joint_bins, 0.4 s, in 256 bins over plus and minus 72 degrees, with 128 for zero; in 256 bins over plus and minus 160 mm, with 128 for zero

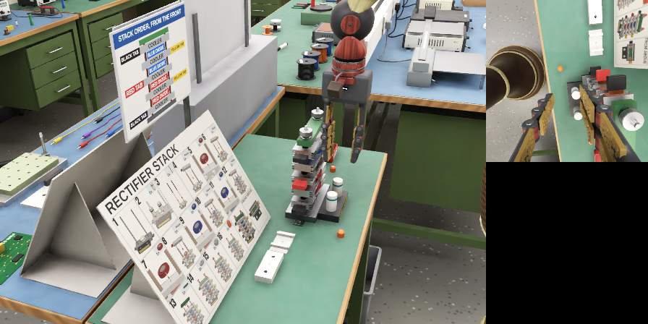R joints 13 21 34 106 1 19 99, 484 -106 203, 0 0 -100, 92 -40 0, 43. Torso joints 425. Camera 665 861 703, 3 -88 -48, -100 -2 -2

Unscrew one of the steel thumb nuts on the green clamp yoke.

143 124 119 122 127 148 193 83 128
